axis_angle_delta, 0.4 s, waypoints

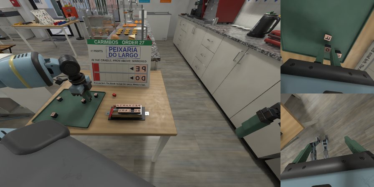R 400 -219 214, 0 0 -100, 0 -100 0, 110. L 421 457 42, 1 0 -100, 94 34 1, 19. Base. Camera 209 33 448, 64 29 -71, 41 -91 0

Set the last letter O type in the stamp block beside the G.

right position: 0.0 0.0 0.0
left position: -0.1 -0.5 4.7; rotation: 0.00 -0.01 -1.00 4.5; gripper: 1.3
